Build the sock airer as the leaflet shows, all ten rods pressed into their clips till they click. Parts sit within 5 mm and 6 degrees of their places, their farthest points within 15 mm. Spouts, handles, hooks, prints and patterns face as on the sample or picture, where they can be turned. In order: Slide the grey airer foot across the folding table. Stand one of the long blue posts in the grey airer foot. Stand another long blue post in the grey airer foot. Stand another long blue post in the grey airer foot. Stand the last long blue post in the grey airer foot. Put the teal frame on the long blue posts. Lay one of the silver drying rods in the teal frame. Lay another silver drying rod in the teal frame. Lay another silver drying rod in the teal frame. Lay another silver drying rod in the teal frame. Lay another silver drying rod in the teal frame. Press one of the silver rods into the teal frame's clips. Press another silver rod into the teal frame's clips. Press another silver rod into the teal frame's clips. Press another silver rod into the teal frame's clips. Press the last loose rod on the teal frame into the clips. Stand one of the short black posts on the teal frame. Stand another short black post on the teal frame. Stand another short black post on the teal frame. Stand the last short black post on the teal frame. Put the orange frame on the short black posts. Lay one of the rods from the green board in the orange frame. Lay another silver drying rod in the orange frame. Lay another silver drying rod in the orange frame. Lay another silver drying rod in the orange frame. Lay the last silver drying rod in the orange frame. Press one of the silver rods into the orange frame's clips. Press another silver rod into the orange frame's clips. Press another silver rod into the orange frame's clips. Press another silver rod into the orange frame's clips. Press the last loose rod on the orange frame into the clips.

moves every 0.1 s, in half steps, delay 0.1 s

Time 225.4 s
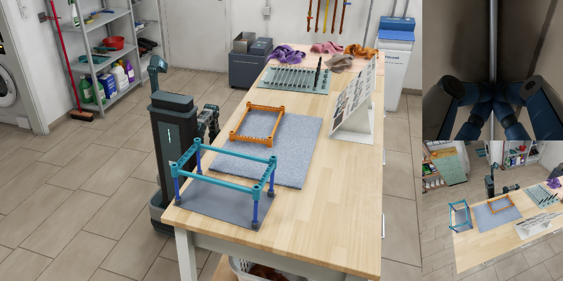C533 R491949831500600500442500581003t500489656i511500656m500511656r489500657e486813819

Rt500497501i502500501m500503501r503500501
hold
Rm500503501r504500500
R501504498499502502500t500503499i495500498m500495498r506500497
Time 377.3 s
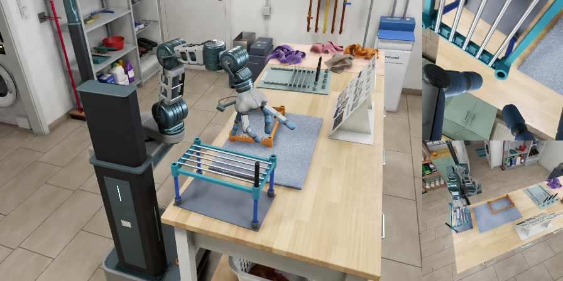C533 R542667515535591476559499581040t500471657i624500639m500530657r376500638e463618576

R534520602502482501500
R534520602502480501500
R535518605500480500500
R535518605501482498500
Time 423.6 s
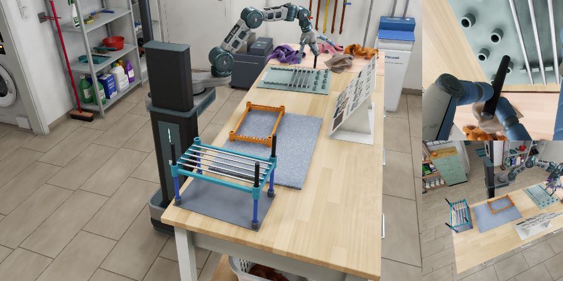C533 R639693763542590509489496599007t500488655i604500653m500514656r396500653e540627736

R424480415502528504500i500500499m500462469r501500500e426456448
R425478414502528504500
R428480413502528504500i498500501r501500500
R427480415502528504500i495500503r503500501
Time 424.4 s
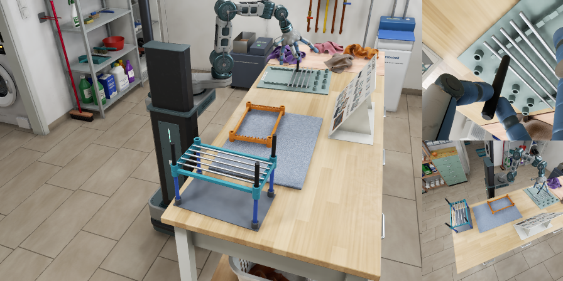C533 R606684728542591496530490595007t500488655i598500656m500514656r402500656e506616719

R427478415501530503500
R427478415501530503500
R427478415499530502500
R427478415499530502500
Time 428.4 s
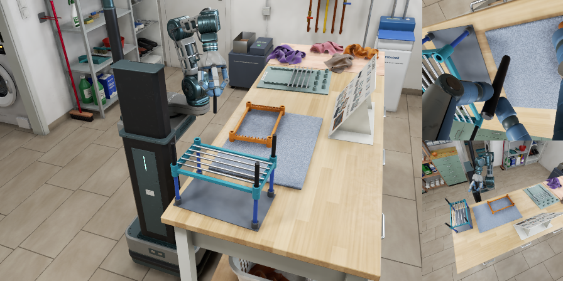C533 R498660572507591459599500516007t500488655i597500656m500514656r403500656e460620655

B456500504
B465500501
B475500502
B486500502
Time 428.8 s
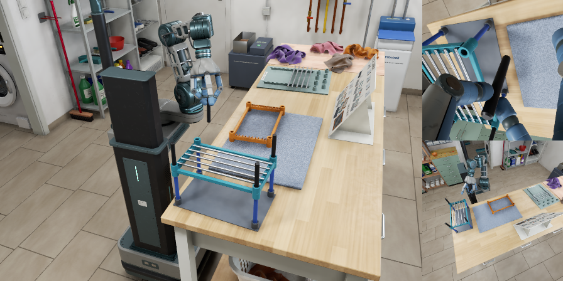C533 R493660557508591459598500517007t500488655i597500656m500514656r403500656e454620640

hold
hold
hold
hold
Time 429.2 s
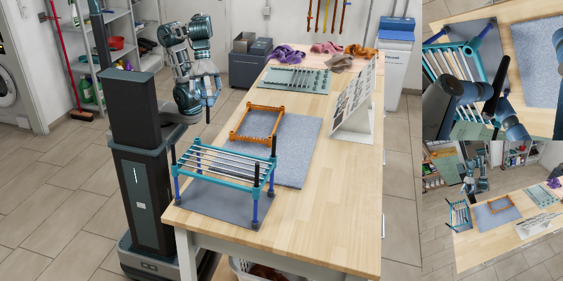C533 R493660557508591459598500518007t500488655i597500656m500514656r403500656e454620639

R487500486
R476498473
R462498458
R455498449
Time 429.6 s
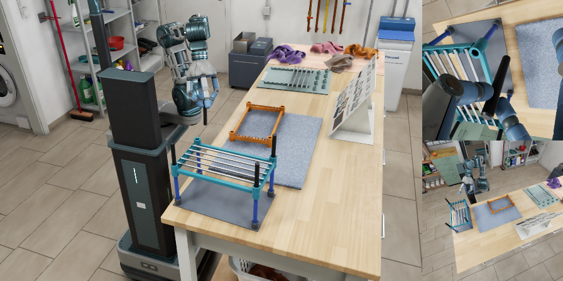C533 R488660552508591459598500518007t500488655i597500656m500514656r403500656e453621637

R457498455500498500500
R467500465
R483500481
Rt500522486m500461467
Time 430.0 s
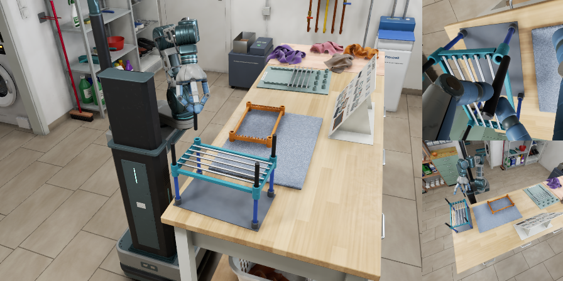C533 R481660545508591459598500518007t500488655i597500656m500514656r403500656e449621632

hold
hold
hold
R501504489
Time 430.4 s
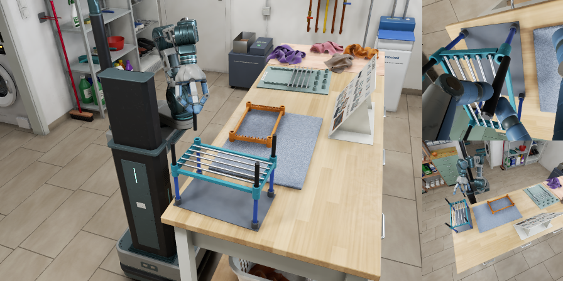C533 R481660544508591459598500518007t500488656i597500656m500513656r403500656e449621632

R505508480503498499500
R504510472
R504512472503498499500
R505516482503498499500
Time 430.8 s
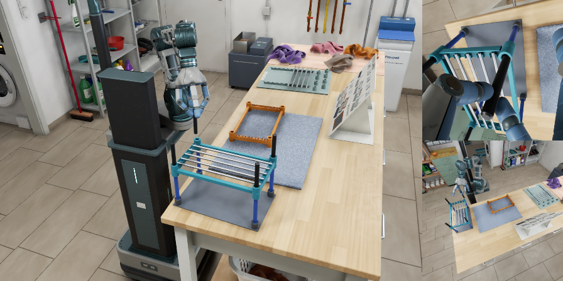C533 R482662540508592461598499519007t500488656i597500656m500513656r403500656e448620627

R502522488503496499500
R501524494501498498500
R500526500e475504495
R501528503
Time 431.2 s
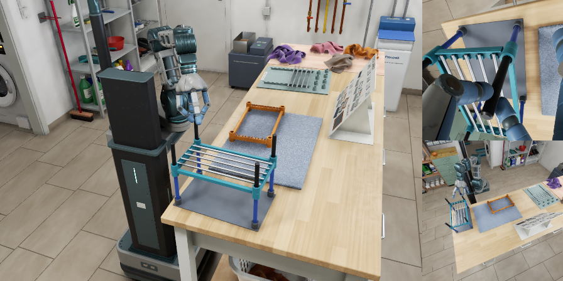C533 R482667538510592462598498521007t500488656i597500656m500513656r403500656e444620625

R499530502
R500532500
R500534500
R500532500
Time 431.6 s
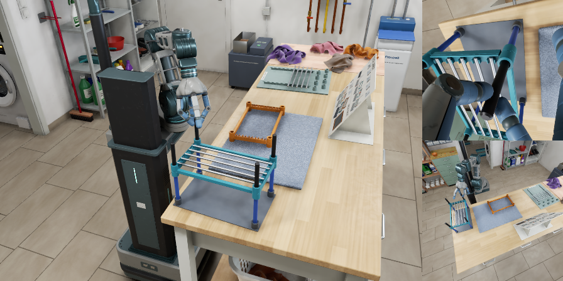C533 R482671538510592461598498521007t500488656i597500656m500513656r403500656e442621625

R500530500
Rt500525483m500463471
R500522500
R500494500
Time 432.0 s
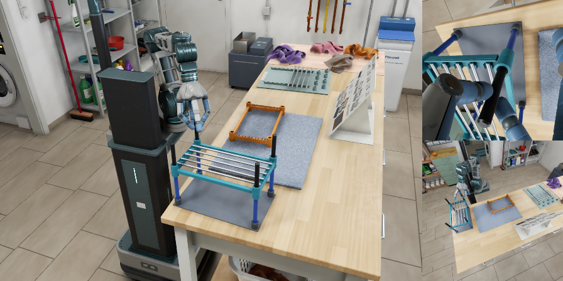C533 R482674538510592461598498521007t500487656i597500656m500513656r403500656e441621625

R499480502
R500480500
hold
hold
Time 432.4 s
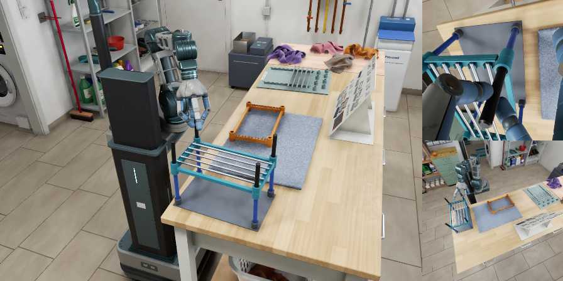C533 R482671538510592462598498521007t500487656i597500656m500513656r403500656e442621625

hold
R500504500
R500508500
R500512500
R500512500
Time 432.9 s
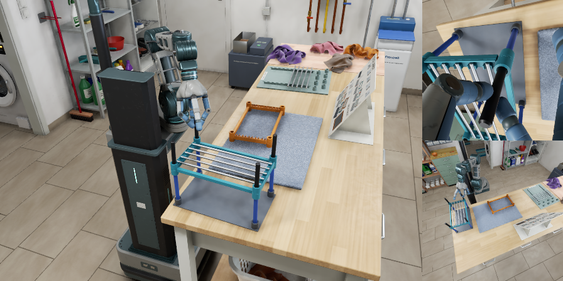C533 R482672538510592462598498521007t500487656i597500656m500513656r403500656e442621625

hold
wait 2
Rt500513493m500479487
R500498500t500501500m500501500
R500496500t500498500m500502500
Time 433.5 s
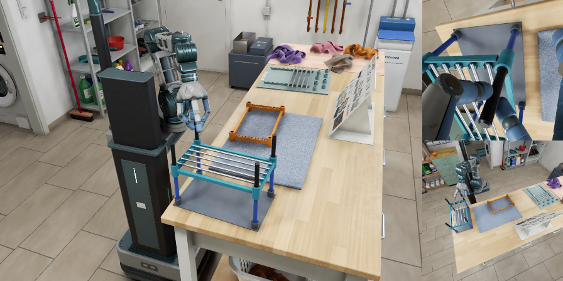C533 R482673538510592462598498521009t500487656i597500656m500514656r403500656e441621625

R500490500t500496500m500504500
R500472500t500489500i508500496m500510500r492500496
R501454503t500475500i517500490m500524500r483500490
R501444503t500468501i518500489m500532501r482500489
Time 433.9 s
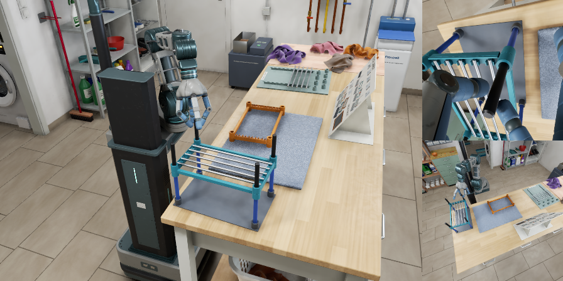C533 R482668538510592462598498521034t500473657i604500652m500526657r396500652e443621625

R503446506t500471501i517500489m500530501r483500489
R514466520501500498500i512500491m500519500r488500491
R527492538502498497500i508500494r492500494
R538516558501498494500i504500496r496500496
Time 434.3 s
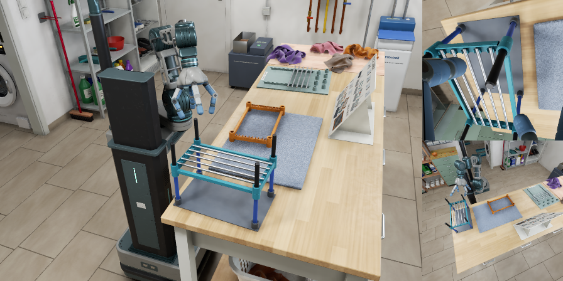C533 R485661542511592462598497521090t500445658i622500640m500554658r378500640e447620627

R549534576502498492500
R555544585505498491500e458520522
R556548587506498490500r499500499e455522511
R555548585506498490500e458520506
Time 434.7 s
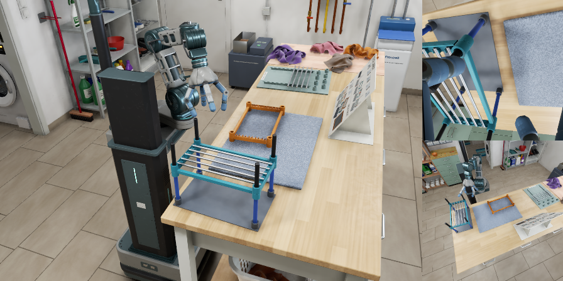C533 R497669559518592464597490522092t500445658i623500639m500555657r377500639e439625632

R556546587508498491500
R556546587508496491500
R557548586509496492500
R557548586514502492500
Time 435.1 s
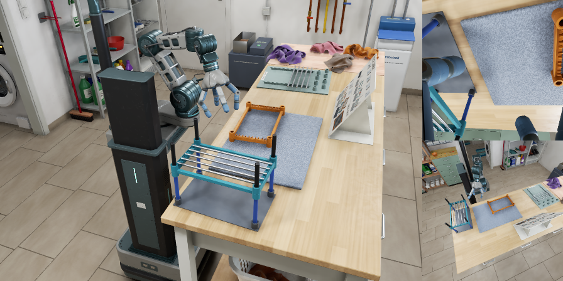C533 R510679576524592469596483523092t500445658i624500639m500555657r376500638e434627633

R557548586519510495500
R557546586526518499500
R557546586529522502500
R558546584528524507500
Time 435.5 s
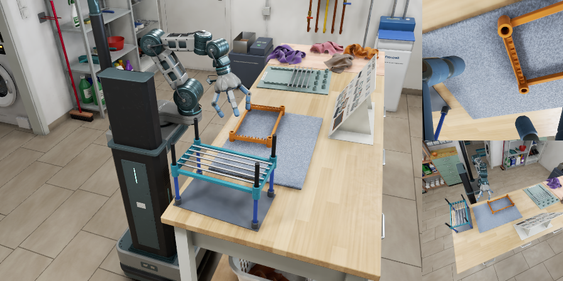C533 R522690594523595481597479508092t500445658i624500639m500555657r376500638e439624629

R560548585526526510500
R560548585523528513500
R561548583520528514500
R559546582517528514500
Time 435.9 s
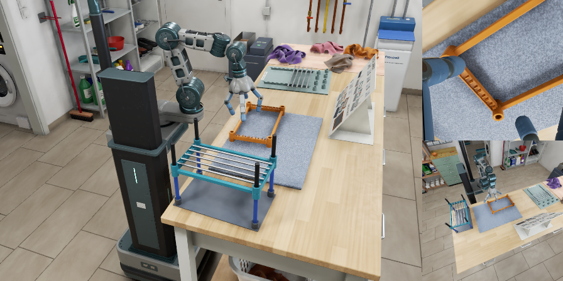C533 R535700612511599493598488485092t500445658i624500639m500555657r376500638e458617629

R557544578514526515500
R547536563511522513500
R534526545506516510500
R518514522
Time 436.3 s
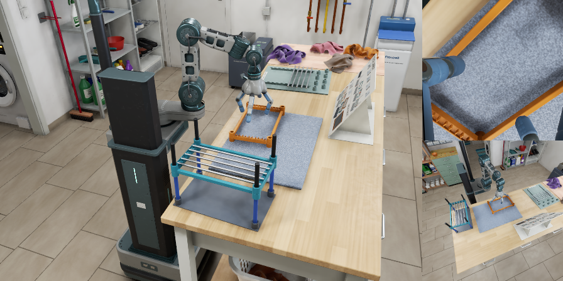C533 R544708626501600499595499469092t500445658i624500639m500555657r376500638e477616632

R507506508502502501500
hold
hold
hold
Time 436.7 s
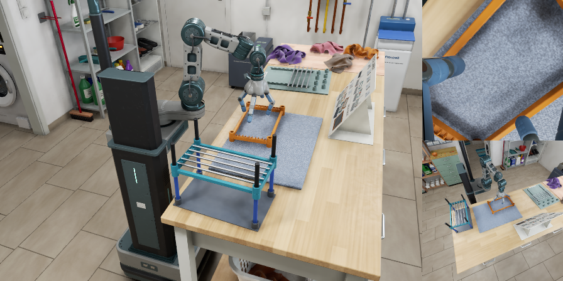C533 R545708627500600500595500468092t500445658i624500639m500555657r376500638e478616632

hold
R499496497
R501492498e498494492
R500488500e499488493
R500492500
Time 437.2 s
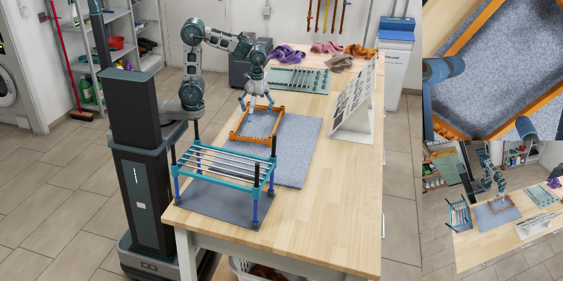C533 R545707627500600500595500468092t500445658i624500639m500555657r376500638e478615631

hold
hold
hold
R504516498
R508532498
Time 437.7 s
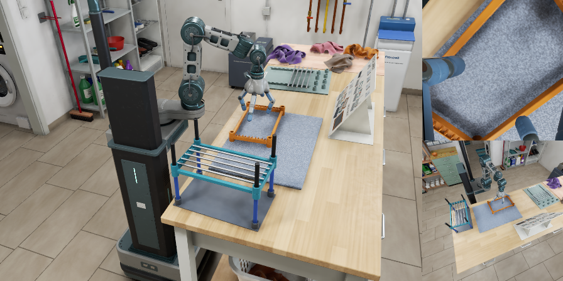C533 R545707627500600500595500468092t500445658i624500639m500555657r376500638e479615631

R512542495
R512544495
R509546496
R505544499
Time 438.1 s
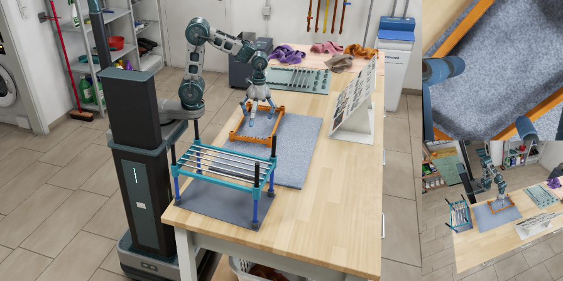C533 R548716626500600500595500468092t500445658i624500639m500555657r376500638e486616630

R503540499
R500532500
R498518499
R500506500
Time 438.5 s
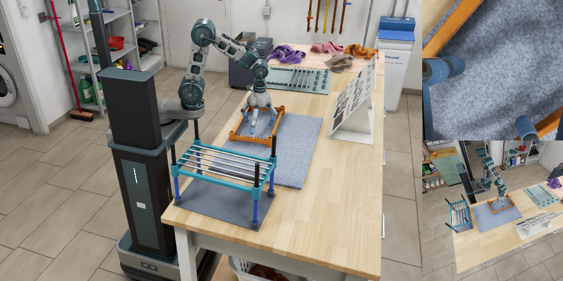C533 R548724626500600500595500468092t500445658i624500639m500555657r376500638e490617630

hold
hold
Rt500494500m500506500
R503500499t500482500m500518500
R505500499t500472500m500529500
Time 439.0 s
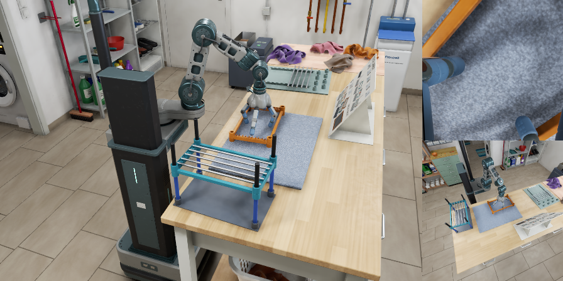C533 R548724626500600500595500468099t500441658i624500639m500558657r376500638e490617630

R505496499
R501484498500502500500t500484499m500521499
R498470496500506500500t500483497m500526496
R495452485500518500500t500481496m500530494
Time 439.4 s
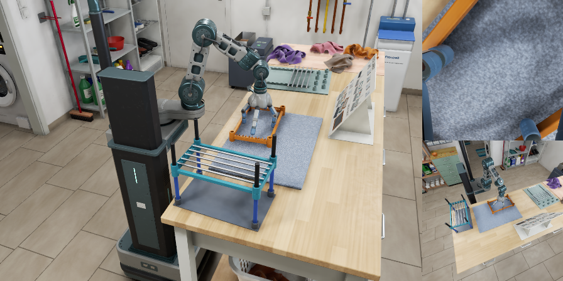C533 R549722625500600500594500467119t500427660i624500639m500565661r376500638e488616630

R490442473500530500500t500479494m500534491
R485440462500536500500t500477493m500537489
R482442455500538500500t500475492m500541487
R481444452500538500500t500472491m500545485
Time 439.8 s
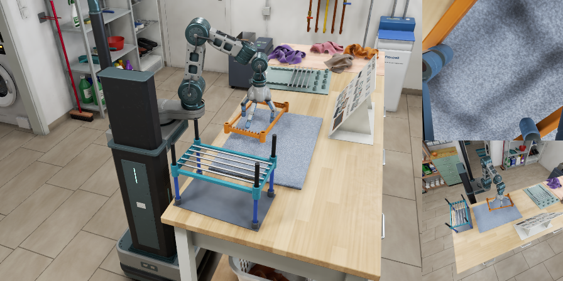C533 R546710619501600500585499447119t500427661i624500639m500565662r376500638e480615630

R481446452502536501500t500470490m500548483
R479448451502536501500t500468488m500552480
R480448450500538500500t500466487m500555478
R479448451499538502500t500464486m500558475
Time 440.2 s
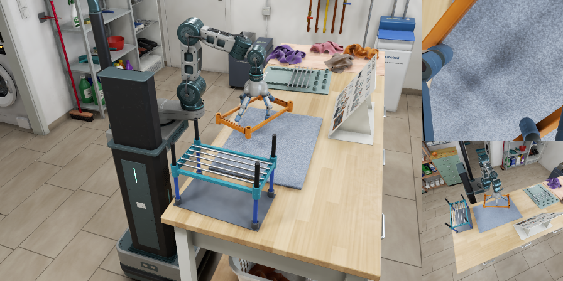C533 R542699609501600501567500426120t500427660i624500639m500565662r376500638e474615629

R479448451499538502500t500462485m500561472e484500488
R480448450500536500500t500460484m500563471
R480446450500536500500t500458483
R479446451500538500500t500458482
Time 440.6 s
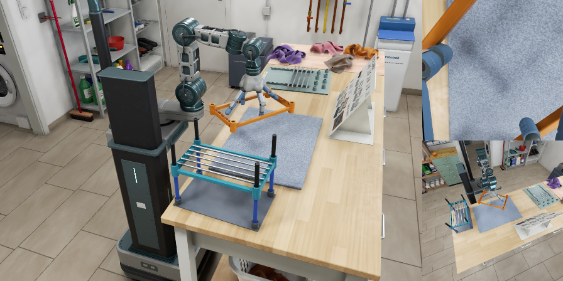C533 R537688599501600500544500410120t500426660i624500639m500565662r376500638e471615627

R479448451500538500500t500457482m500563471
R480448450500538500500
R481450452499536502500t500457481
R483456458499532502500t500456481
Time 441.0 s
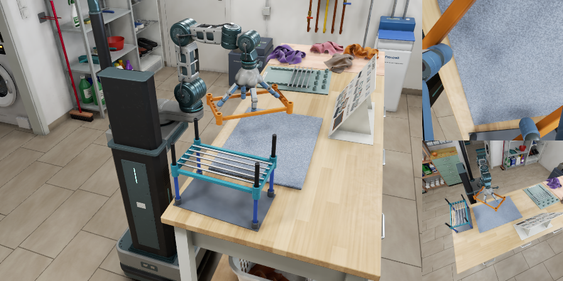C533 R533677588501600500517500402120t500426660i624500639m500564662r376500638e471615625

R487460463500528500500
R486460464500526500500e501500478
R483456461500530500500
R480452454500534500500
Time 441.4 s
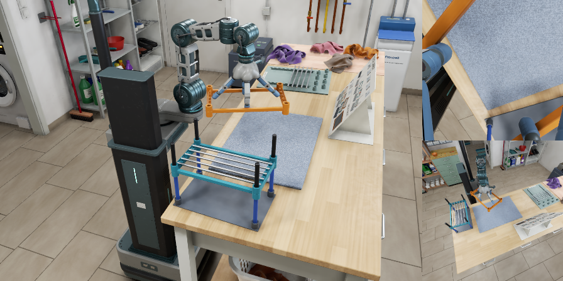C533 R529668580500600500496500400120t500425660i624500639m500564662r376500638e471615621

R479450451500538500500
R481450452500536500500
R482454455500532500500
R486464464500526500500
